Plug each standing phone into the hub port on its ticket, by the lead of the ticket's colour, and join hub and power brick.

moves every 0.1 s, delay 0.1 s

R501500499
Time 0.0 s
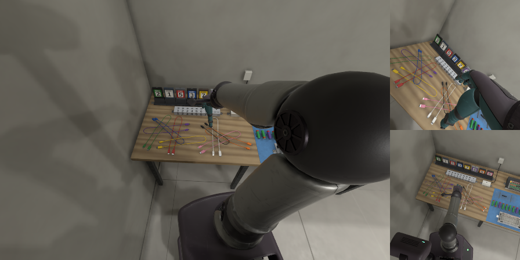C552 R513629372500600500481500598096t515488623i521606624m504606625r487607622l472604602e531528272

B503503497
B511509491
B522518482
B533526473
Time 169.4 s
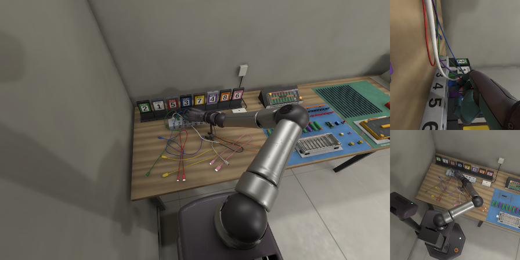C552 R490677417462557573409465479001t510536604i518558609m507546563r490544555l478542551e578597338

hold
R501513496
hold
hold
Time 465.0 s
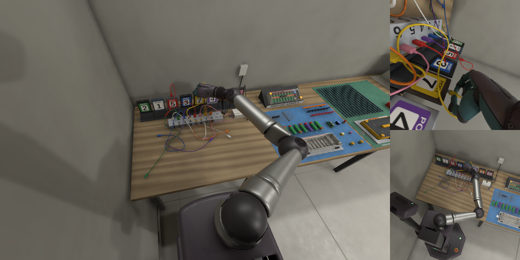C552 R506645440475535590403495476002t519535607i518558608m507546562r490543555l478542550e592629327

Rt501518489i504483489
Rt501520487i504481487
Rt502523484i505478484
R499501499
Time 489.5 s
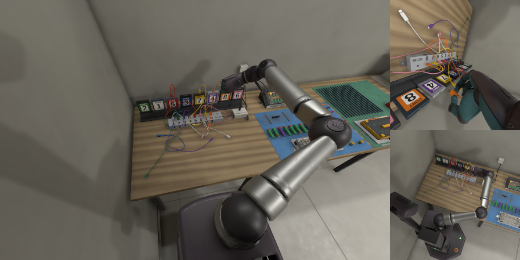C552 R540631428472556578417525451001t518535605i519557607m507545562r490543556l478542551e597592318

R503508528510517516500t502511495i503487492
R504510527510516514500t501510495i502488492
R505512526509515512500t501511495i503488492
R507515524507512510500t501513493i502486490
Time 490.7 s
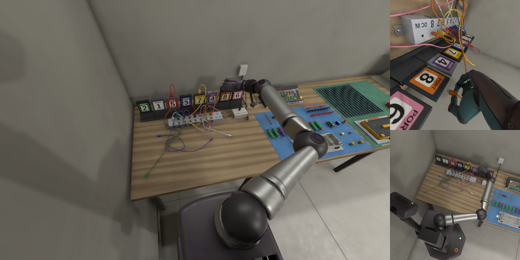C552 R547643449484537592402509480002t519534606i519557607m507545562r490543555l478542550e597616322

hold
hold
R500500499500501503500
R501500499501502506500
R501501499501503509500
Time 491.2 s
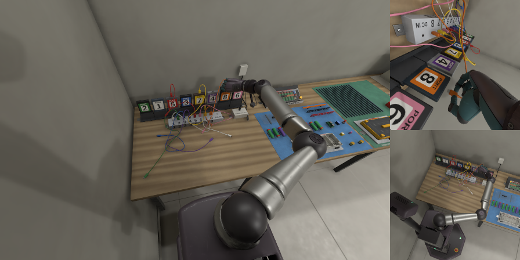C552 R547643449484536592402507480002t519534606i519557607m507545562r490543555l478542550e597616322

R501502499501503511500
R500503499501503509500
R499504499501502507500
R499504499t500509495i501490495r499500501
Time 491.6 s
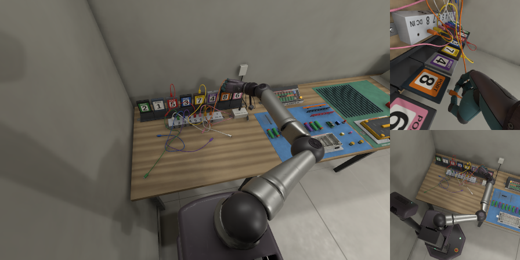C552 R547644449483533593401497483002t519534606i519557607m507545562r490543555l478542550e598622320

R499504499
hold
Rt501510496
R500501499
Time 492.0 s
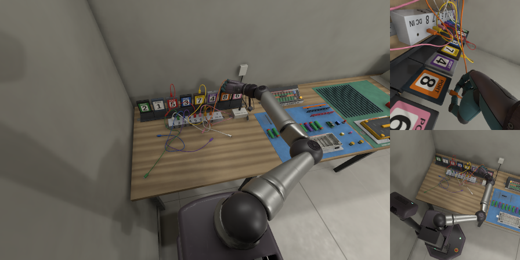C552 R547645449483533593401495484001t518535605i519557608m507545562r489543556l478542551e598624320

Rt502512494i503487493
Rt502515492i503485491
Rt502517491i504483490
Rt502519489i504481487
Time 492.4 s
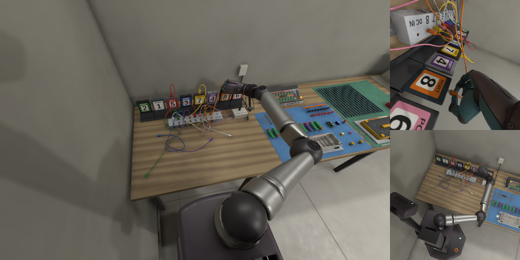C552 R547645449483533593401495484001t517535605i518557608m507545562r489543556l478542551e598624320

Rt503520488i505480486
Rt504521487i505479485
hold
hold
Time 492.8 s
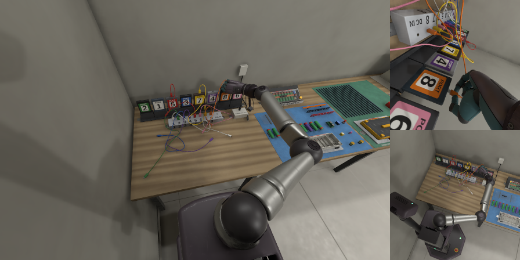C552 R547645449483533593401495484000t517536605i519556608m507545562r489543556l478542551e598624320

R499501499
R498501500
R497501501
R497501502
R498501501
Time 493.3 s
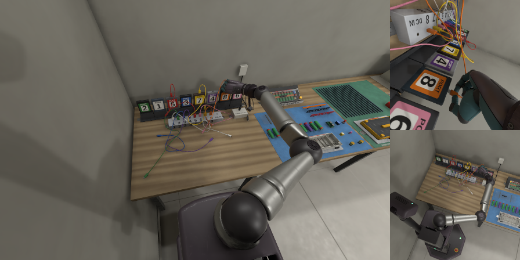C552 R547646449483533593401495484000t517536605i519556608m507545562r489543556l478542551e598624321

R499501499
hold
hold
hold
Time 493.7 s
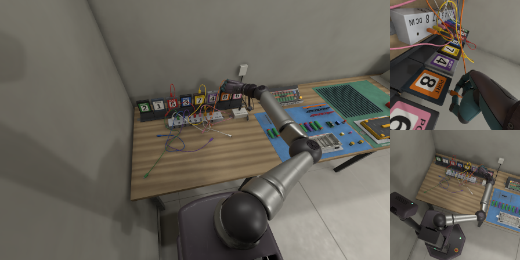C552 R547646449483533593401495484000t516536605i519556608m507545562r489543556l478542551e598624321

R499501499
R498501500
R498501499
R499501498
R500501497
hold
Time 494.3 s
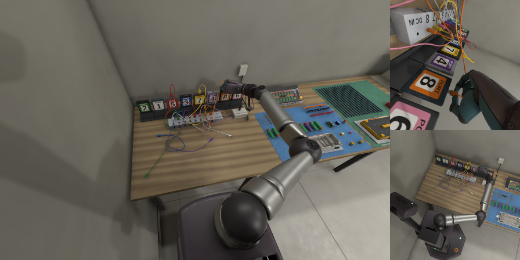C552 R547646449483533593401495484000t516536605i519556608m507545562r489543556l478542551e598624321

R499501499
R498501500
hold
hold
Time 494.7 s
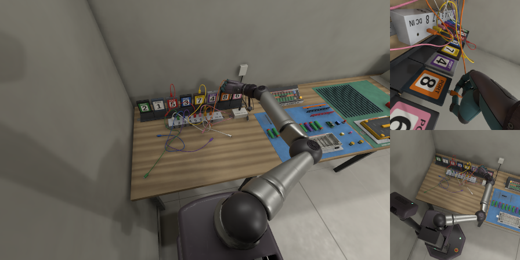C552 R547646449483533593401495484000t516536605i519556608m507545562r489543556l478542551e598624321

hold
hold
R499502499
R499503499
hold
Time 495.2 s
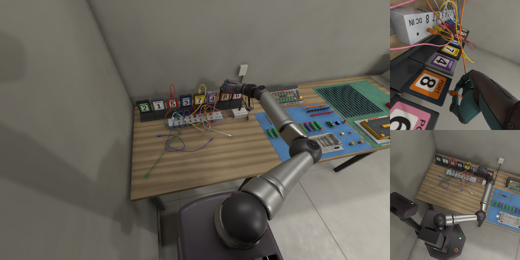C552 R547646449483533593401495484000t516536605i519556608m507545562r489543556l478542551e598624321

R499504499
hold
hold
hold
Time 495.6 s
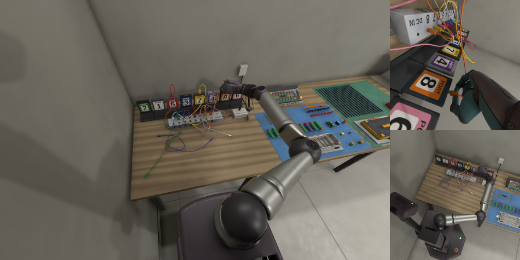C552 R547646450483533593401495484000t515536605i519556608m507545562r489543556l478542551e598624321

hold
hold
R500503499501498502500
R501503499502496504500
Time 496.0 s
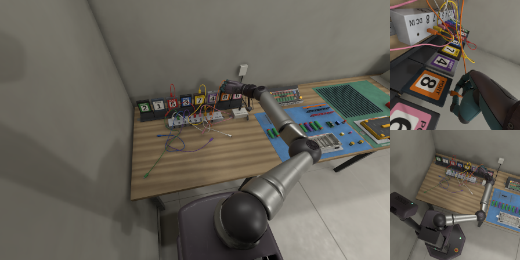C552 R546646450483533593401495484000t515536605i519556608m507545562r489543556l478542551e598625321

R502504499503494508500
R502504498504493510500
R503505498504496509500
R502504498503501507500
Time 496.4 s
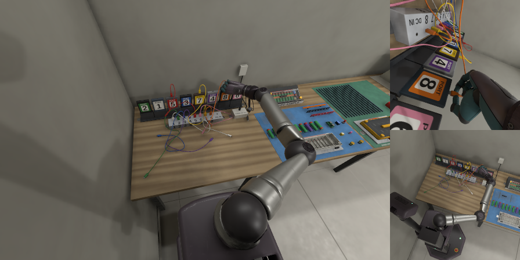C552 R546646449475528593403488478000t515537605i519556608m507545562r489543556l478542551e596629322

R502504498502507504500
R501505499501511502500
R501505499501512501500
R501505499500510500500
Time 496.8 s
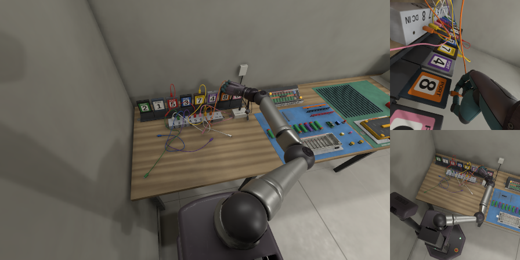C552 R547646449480525595403484484000t514537605i519556608m507545562r489543556l478542551e597633320

R501505499500503500500
R501505500500497500500
R501506500500494500500
R501507500
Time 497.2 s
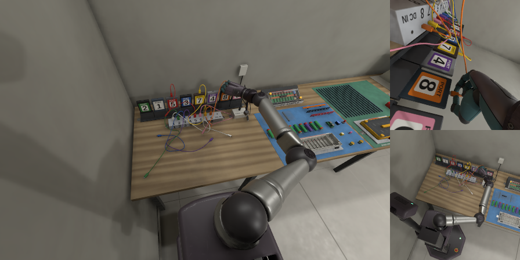C552 R547646449482525595402483486000t514537605i519556608m507545562r489543556l478542551e598634319

hold
hold
hold
hold
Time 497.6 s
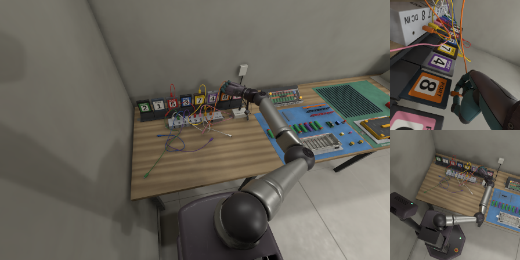C552 R547646449480525595403483484000t513537605i519556608m507545562r489543556l478542551e597634319

R502507501499497500500
R502507501498495502500
R502508501497494504500t509520487
R502508501497495504500
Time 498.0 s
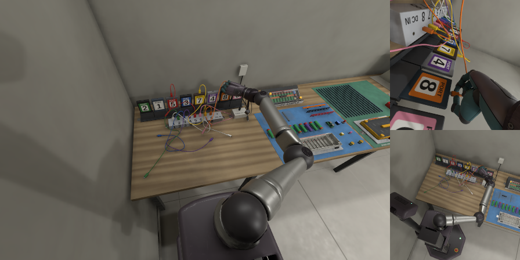C552 R547647450477526594404482481000t513537605i519556608m507545562r489543556l478542551e597634320

R502508500497500503500
R501506500498507502500
R501506500499512501500
R501507500500512500500
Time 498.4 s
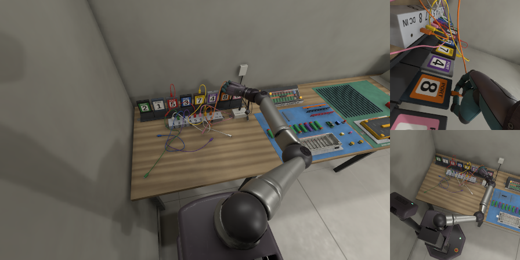C552 R547647450476528593404477482000t514537605i519556607m507545562r489543556l478542551e596634321

R501507500500506500500
R501507500500499500500
R501508500500496500500
R501509500500495500500
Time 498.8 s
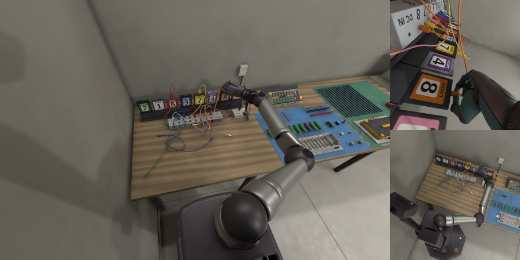C552 R547648450482527594403477488000t514537605i519556607m507545562r489543556l478542551e597635319

hold
hold
hold
hold
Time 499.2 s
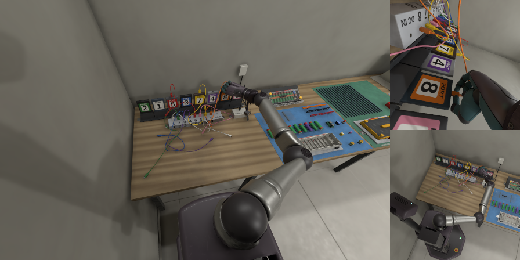C552 R547648450478527594404477484000t514537605i519556607m507545562r489543556l478542551e596635320

hold
R501506501t505511494i502489494
R501504501t501500500i500499500
R501502501t500498500i500501500
R501500500t501496501i500503500
R501497498t501491501i499508499m500499503r500499502l500499501
R501495495t502491501i499508499m500498507r500500504l501498505
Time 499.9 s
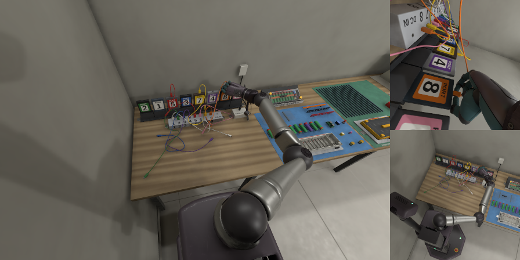C552 R547648450478528594404477484005t514533605i518561608m507545562r489543556l478542551e596635319

R502493490t502495501i499506500m500498507r500499504l500499504
R503492485t503500500i500501500m500499507l501498504
R504490477499500499500t502501500m500500505r501497504l501499504
R505488470497501499500i500499500r501498504l501500504
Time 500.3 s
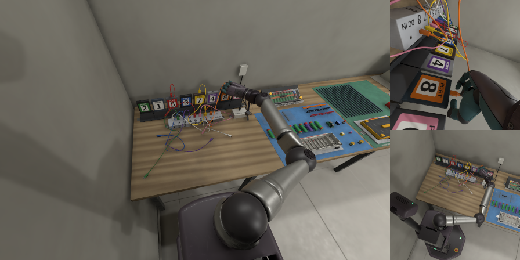C552 R548647447478528594404477485013t517527606i517567607m507543571r490542561l478539556e598634317

R504487465493501499500
R503488464489502499500r500500502
R500491465484503499500m499500501l500500501
R497494467480504498500r500500501
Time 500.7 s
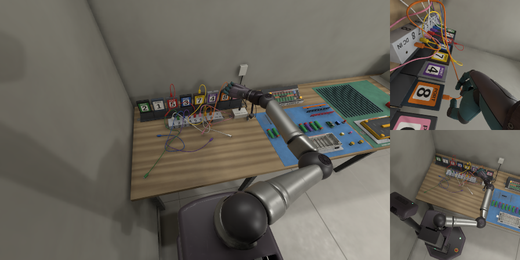C552 R549643437480535592403477488012t517527606i517566607m507543573r490540565l479539559e604629309

R495497469476504498500
R493498469475504498500
R492499469474505499500
R490500468474505499500
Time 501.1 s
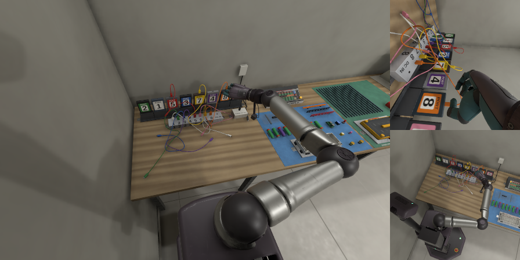C552 R548643427485557581403477498012t517527606i517566607m506543574r491540565l479539560e608611304

R489501468474505500500
R487502468474505500500
R485504468474505500500
R482506468474505500500
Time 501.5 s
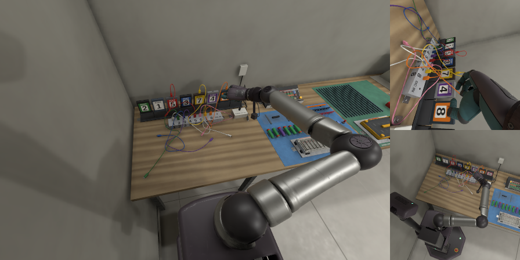C552 R545645417488577563403477510012t517527606i517566607m506543574r491540565l479539560e606592303

R480508469474506501500
R477510469474506501500
R475512470474506501500
R472514470475506501500
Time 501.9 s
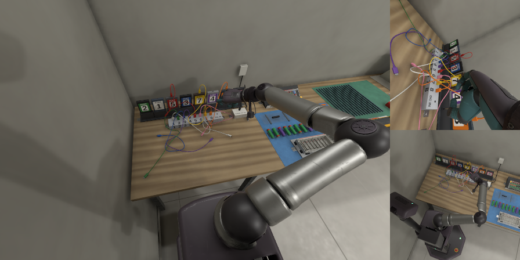C552 R538648406490591540404480521012t517527606i517566607m506543574r491540565l479539560e600578304

R471516472475506501500e478481517
R470518474475506501500
R469521478474505501500
R468524483474505502500
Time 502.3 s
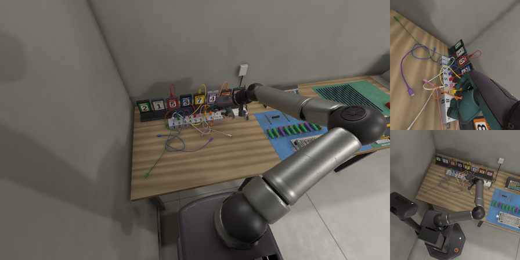C552 R529654397490599514406486532012t517527606i517566607m506543574r491540565l479539560e593571309

R468527490474505502500
R468530495475505502500
R471530500477504502500
R475528503480504501500
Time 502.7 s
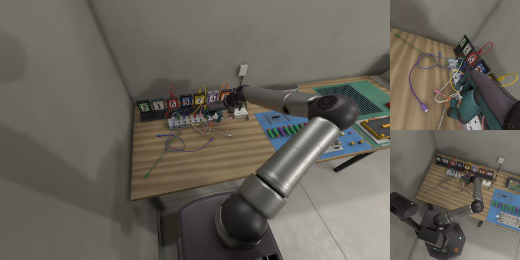C552 R520662393488598487409494540012t517527606i517566607m506543574r491540565l479539560e585572319

R481522504484503501500
R486516504488502501500
R492510502
hold
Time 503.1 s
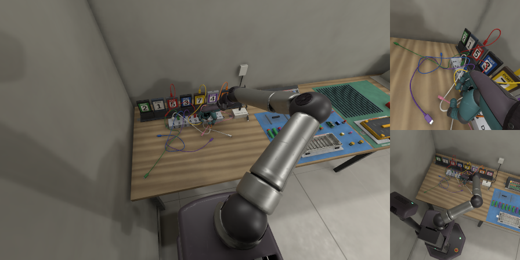C552 R514669394485594470410500543012t517527606i517566607m506543574r491540565l479539560e579578329

hold
hold
hold
R499501498503501499500t500502500i500498500
R498503496505503498500t501507498i501494498m500500498r500501498l500500498
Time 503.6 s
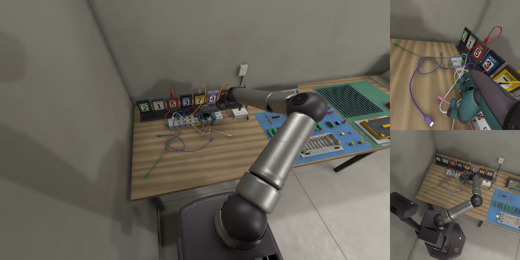C552 R513670394485594469410500544012t517527606i517566607m506543574r491540565l479539560e579580331

R497506492510506495500t500503499i500497499m500501500r499500500l500500499
R495510489514508494500t500508497i501493497m500500498r499500498l500500498
R494512487517510492500t500497501i500502501m500500501r500500502l500500501
R494513486519510492500
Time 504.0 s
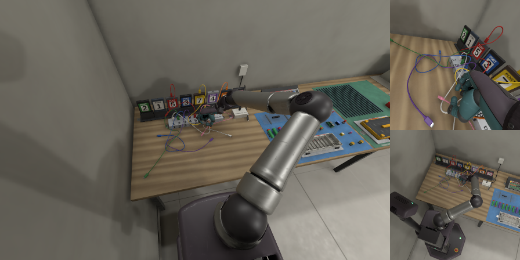C552 R512673392488597479413500549003t518534604i518561605m506543572r490540564l478539558e579574327

R493514485520511491500t500495502i499504502
R494515484520511491500
R493515485520511492500
R494515486519510492500
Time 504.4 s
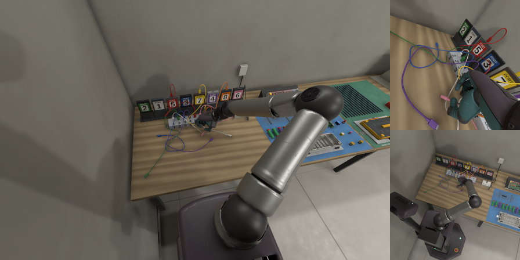C552 R510678389497600501419497559010t518529606i518565608m506543574r490540566l478539559e576566324

R495514490516508494500
R498514493512506495500
R500515498
R501515501
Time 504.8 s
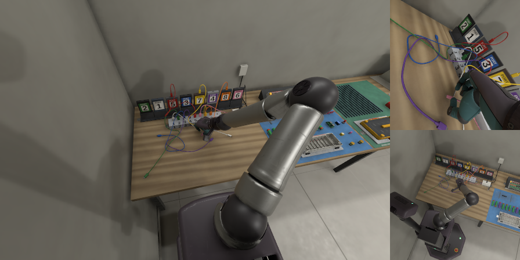C552 R509682387504599516424493564010t518529606i518565608m506543574r490540566l478539559e571563326

R502513502
R501509502
hold
R501502500
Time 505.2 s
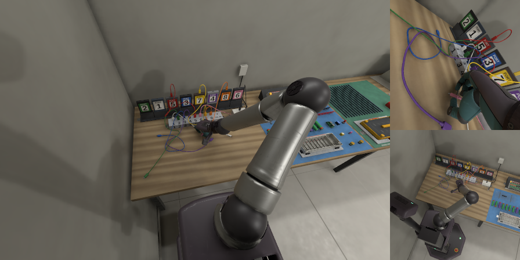C552 R509686388505598518424492565010t518529606i518565608m506543574r490540566l478539559e570566329

hold
hold
hold
hold
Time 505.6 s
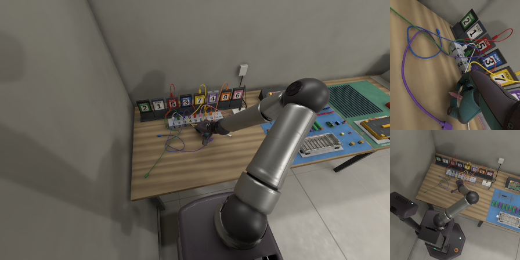C552 R510687388505598518424492565010t518529606i518565608m506543574r490540566l478539559e570567329

hold
hold
Rt500505500i501495500
hold
Ri501495500
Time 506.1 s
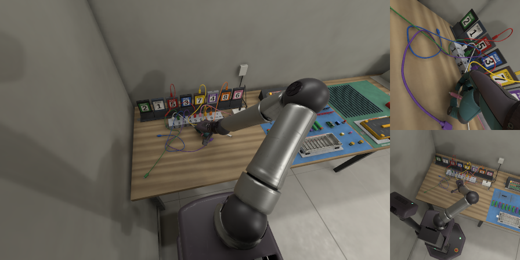C552 R510687388505598518424492565008t518530606i518564608m506543574r490540566l478539559e570567329

Ri500495500
Rt500501500i500495500
Rt500499500i500499500
Rt500501498i501497497m500500499r500500499l501500499
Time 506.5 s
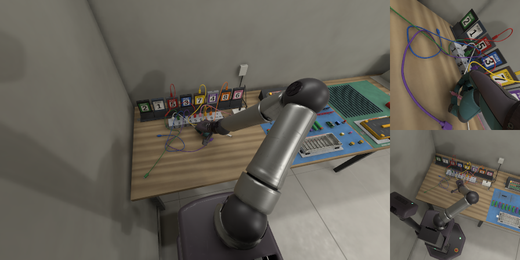C552 R510687388505598518424492565001t518534606i518558608m506543574r490540566l478539559e570567329

Rt500504497i501495496m500500497r500500497l501500497
hold
Rt501505499i501495499m500500497r500500497l501500497
Rm500500497r500500497
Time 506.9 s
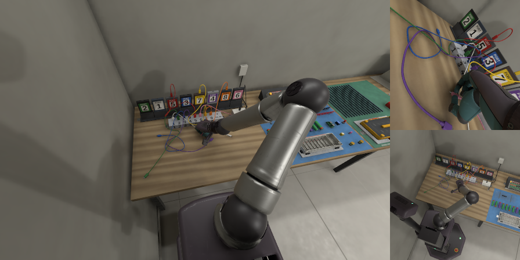C552 R510687388505598518424492565000t518535604i519556606m506543571r490540564l479539557e570567329

Ri501495498m500500497r500500497l500500498
Rt501506498i501493497m500500497r500500497l500500498
Rt501507497i501492496m500500497r500500497l500500498
Rt501509496i501491495m500500497l500501498
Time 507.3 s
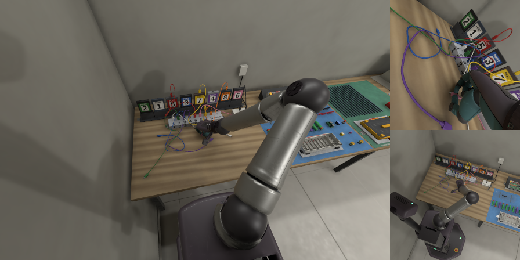C552 R510687388505598518424492565000t518536605i519555607m506543567r490540560l479539554e570567329

Rt501510495i501490494m500500497r500501498l500501498
Rt501511494i502489493m500501498
Rt501510495i502490494r499501498l500501499
Rm500501499l500501499
